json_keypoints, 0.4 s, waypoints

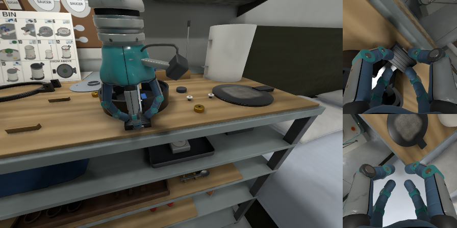R 427 -268 283, 21 1 -98, 33 -94 7, 26, tips 0 -20 123, 20 0 124, 0 20 123, -20 0 123. L 375 70 35, 9 2 -100, -96 -25 -9, 39, tips 0 26 123, 21 0 121, 0 -26 123, -22 0 122. Base. Head 0 32. Camera 166 0 165, 85 0 -52, 0 -100 0
{"right": {"points": [401.3, -268.9, 400.5, 419.1, -246.4, 281.8, 434.4, -289.5, 284.8], "thumb": [0.0, -19.6, 123.0], "index": [19.7, 0.0, 123.6], "middle": [0.0, 19.6, 123.3], "ring": [-19.5, 0.0, 123.1]}, "left": {"points": [364.0, 67.1, 154.4, 346.5, 62.5, 32.2, 403.1, 77.2, 37.7], "thumb": [0.0, 25.8, 123.2], "index": [21.4, 0.0, 121.5], "middle": [0.0, -26.4, 122.8], "ring": [-21.7, 0.0, 121.7]}, "base": [0.0, 0.0, 0.000], "head": [0.000, 0.550]}

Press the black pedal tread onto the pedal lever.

{"right": {"points": [402.5, -269.0, 400.4, 420.2, -246.6, 281.6, 435.4, -289.6, 284.6], "thumb": [0.0, -19.7, 123.0], "index": [19.8, 0.0, 123.5], "middle": [0.0, 19.7, 123.3], "ring": [-19.6, 0.0, 123.0]}, "left": {"points": [364.7, 68.3, 149.9, 345.8, 63.1, 27.9, 402.7, 77.9, 32.7], "thumb": [0.0, 25.9, 123.2], "index": [37.6, 0.0, 126.5], "middle": [0.0, -26.6, 122.7], "ring": [-32.9, 0.0, 126.2]}, "base": [-0.1, 0.0, 0.000]}
